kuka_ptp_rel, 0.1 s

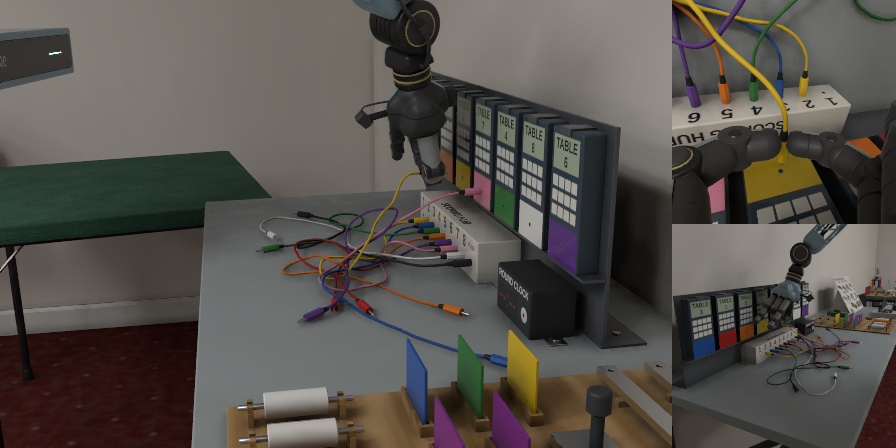R joints 26 64 44 96 -42 27 -68, 801 141 124, 15 34 -93, -20 93 31, 3, tips 0 -15 157, 30 102 174, 0 12 159, -30 103 174. Torso joints 628. Base. Camera 705 -1193 411, -5 96 -27, 100 4 -3

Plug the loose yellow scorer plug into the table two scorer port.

PTP_REL {A1 -0.14, A2 0.14, A3 0.01, A4 -0.29, A5 0.02, A6 0.12, A7 -0.03}
GRIP(0.0)
